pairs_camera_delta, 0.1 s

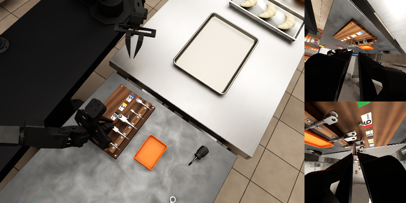R -136 75 860, 56 -13 82, -69 -62 38, 9. L -75 -172 935, -14 98 13, 99 13 9, 12. Camera 909, 13 -42 -90

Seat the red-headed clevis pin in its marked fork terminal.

R: position x=+0 y=+0 z=+0 rotation rx=-0.3 ry=+0.2 rz=-0.9 grip=-3 | L: position x=+0 y=+0 z=+0
